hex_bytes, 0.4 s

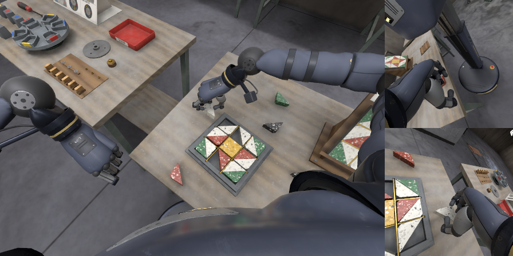R 58 533 368, 0 100 0, -100 0 -8, 18, tips 17 24 107, 17 69 108, 6 45 63, -10 43 56, -22 42 51. L -215 445 122, 0 100 0, -79 0 62, 22, tips 16 -21 106, 17 -73 107, 6 -44 74, -10 -40 66, -21 -39 59. Base. Camera 612, 0 88 48, 100 0 0

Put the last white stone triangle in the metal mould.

CC17FB8318057FB857F9A800800800800800800800800800800800800800800800800800800800800800C58800800800800800800800800800800800800800800800800800800
